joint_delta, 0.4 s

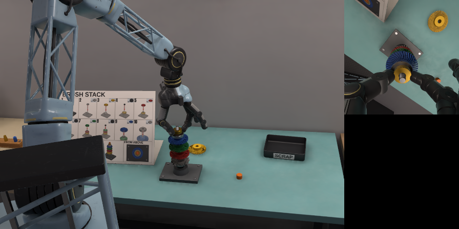R joints 11 31 -36 112 24 45 15, 520 -388 209, 0 -1 -100, 24 -97 1, 26, tips 0 -25 175, 30 95 176, 0 25 178, -30 95 176. Torso joints 553. Camera -808 -192 975, 88 -12 -47, -18 -98 -8

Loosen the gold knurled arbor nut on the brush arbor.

R594473621498419478103485t500532484i500501500m500452473r500500500
